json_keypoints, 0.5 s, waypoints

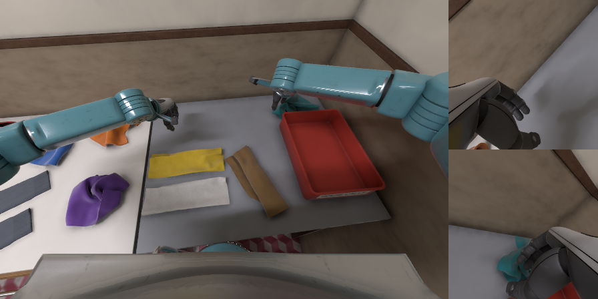R 635 -198 108, 10 2 -99, 82 -57 7, 32, tips 15 24 124, 21 71 125, 4 71 125. L 570 187 73, 7 -4 -100, -100 6 -7, 33, tips 15 -23 124, 21 -71 125, 4 -71 125. Base. Head 0 57. Camera 143 0 554, 54 0 -84, 0 -100 0
{"right": {"points": [622.7, -200.4, 227.1, 613.4, -183.6, 105.8, 655.9, -213.2, 109.5], "thumb": [15.2, 23.6, 124.4], "index": [21.1, 70.5, 125.2], "middle": [4.1, 70.6, 125.4]}, "left": {"points": [562.5, 192.2, 192.9, 544.0, 188.4, 71.5, 596.7, 185.4, 75.1], "thumb": [14.9, -22.9, 124.4], "index": [20.9, -71.0, 125.2], "middle": [4.2, -70.5, 125.2]}, "base": [0.0, 0.0, 0.000], "head": [0.000, 1.000]}

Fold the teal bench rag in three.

{"right": {"points": [664.7, -233.8, 202.0, 662.7, -211.6, 81.5, 699.0, -245.6, 84.9], "thumb": [15.3, 23.8, 124.4], "index": [21.2, 69.6, 125.2], "middle": [4.1, 69.6, 125.3]}, "left": {"points": [562.5, 192.2, 192.9, 543.8, 188.4, 71.4, 596.9, 185.3, 75.0], "thumb": [15.1, -22.6, 124.4], "index": [20.9, -70.5, 125.3], "middle": [4.2, -70.7, 125.1]}, "base": [-0.1, 0.0, 0.000]}
